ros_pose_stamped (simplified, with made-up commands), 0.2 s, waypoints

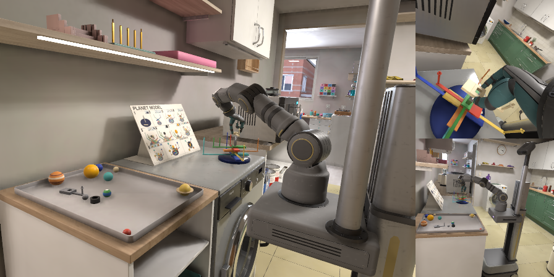R 456 -399 150, 14 -20 -97, -79 -62 1, 13, tips 13 21 104, 12 56 105, 6 37 53. Base. Camera -19 799 348, 46 -87 -18, -88 -48 5
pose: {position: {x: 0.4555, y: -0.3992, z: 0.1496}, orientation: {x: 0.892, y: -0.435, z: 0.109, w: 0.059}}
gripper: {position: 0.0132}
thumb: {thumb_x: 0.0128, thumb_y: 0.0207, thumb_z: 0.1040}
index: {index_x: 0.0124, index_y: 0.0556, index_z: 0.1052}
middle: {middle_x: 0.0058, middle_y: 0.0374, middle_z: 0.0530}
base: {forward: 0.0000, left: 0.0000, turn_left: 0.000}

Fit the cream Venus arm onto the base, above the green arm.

pose: {position: {x: 0.4540, y: -0.3980, z: 0.1321}, orientation: {x: 0.893, y: -0.433, z: 0.107, w: 0.063}}
gripper: {position: 0.0000}
thumb: {thumb_x: 0.0138, thumb_y: 0.0367, thumb_z: 0.0994}
index: {index_x: 0.0154, index_y: 0.0378, index_z: 0.0993}
middle: {middle_x: 0.0058, middle_y: 0.0375, middle_z: 0.0530}
base: {forward: 0.0000, left: 0.0002, turn_left: 0.000}
